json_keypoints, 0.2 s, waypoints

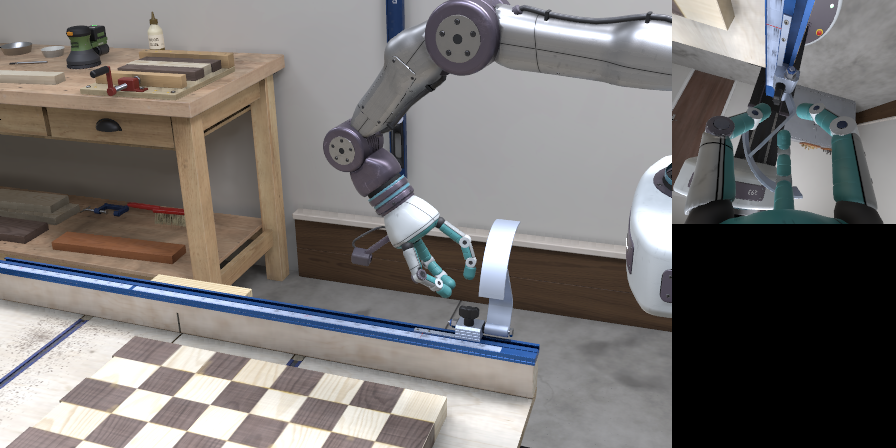R 372 -39 143, -63 8 -78, -25 -96 11, 31, tips 0 -22 123, 19 11 123, -19 11 123. Camera 114 928 675, 37 -84 -41, -92 -38 -5
{"arm": {"points": [447.6, -48.7, 235.8, 378.9, -14.8, 140.0, 366.0, -63.5, 145.4], "thumb": [0.0, -22.2, 122.9], "index": [18.7, 10.8, 123.3], "middle": [-19.3, 11.2, 123.0]}}

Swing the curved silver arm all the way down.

{"arm": {"points": [442.8, -57.1, 240.6, 376.9, -8.8, 144.9, 366.8, -83.6, 143.9], "thumb": [0.0, -36.2, 122.9], "index": [31.7, 18.3, 123.3], "middle": [-31.3, 18.2, 123.0]}}
